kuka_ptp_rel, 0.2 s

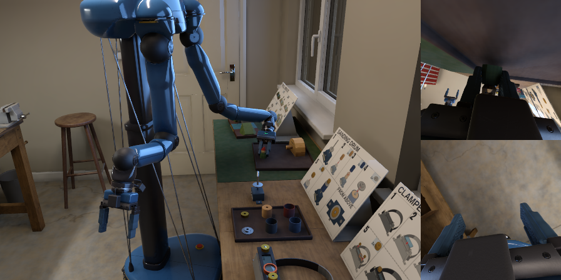R joints 92 -8 115 -1 -82 3, 61 -612 127, -4 -42 -91, -100 9 0, 94. L joints 30 14 63 40 -106 55, 428 259 36, -7 -76 -65, 100 -10 0, 31. Torso joints 773. Base. Camera 572 -1386 765, -24 90 -37, 97 24 -3

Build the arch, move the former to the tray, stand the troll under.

R: PTP_REL {A1 0.01, A2 -0.03, A3 0.05, A4 0.01, A5 -0.01, A6 -0.01}
L: PTP_REL {A1 1.60, A2 -2.85, A3 9.25, A4 -0.37, A5 -3.29, A6 5.20}
L: GRIP(0.0)
